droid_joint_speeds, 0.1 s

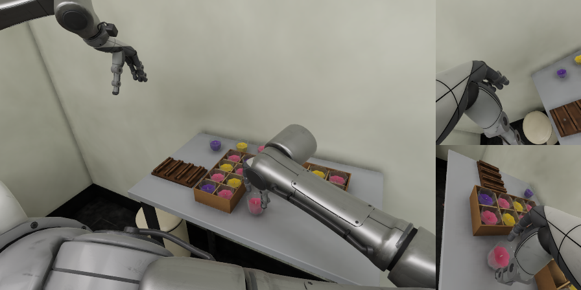R joints 28 74 -33 135 64 -60 21, 528 -269 859, 0 0 -100, 74 67 0, 37, tips 12 14 134, 16 85 136, 7 47 80, -11 43 71. L joints 103 62 -73 97 -99 81 -120, 631 133 1114, 0 0 -100, -100 0 0, 104, tips 9 10 133, 25 -112 135, 6 -113 135, -11 -113 131. Torso joints 629. Base. Camera 13 -375 1339, 80 31 -52, 33 -94 -6

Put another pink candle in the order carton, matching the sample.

[-0.02, -0.01, -0.01, -0.03, -0.02, 0.02, -0.03, 0.69, 0.000, 0.000, 0.000, 0.000, -0.027, 0.000, 0.000, 0.000, 0.000, 0.000, 0.000, 0.000, 0.00, 0.00, 0.00, 0.00, 0.00, 0.00, 0.00, 0.00, 0.000, 0.000, 0.000, 0.000, 0.000, 0.000, 0.000, 0.000, 0.000, 0.000, 0.000, 0.000, 0.000, 0.000, 0.000, 0.00]
